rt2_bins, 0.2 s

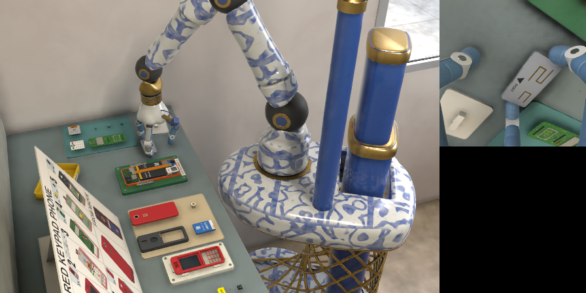R 443 -42 15, 0 0 -100, 85 53 0, 79, tips 0 -45 147, 43 25 147, -42 24 147. Base. Camera -25 1240 1000, 17 -79 -59, -98 -21 0

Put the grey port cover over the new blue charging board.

0 128 128 129 128 128 128 140 128 128 128 127 127 128 129 128 128 128 128 128
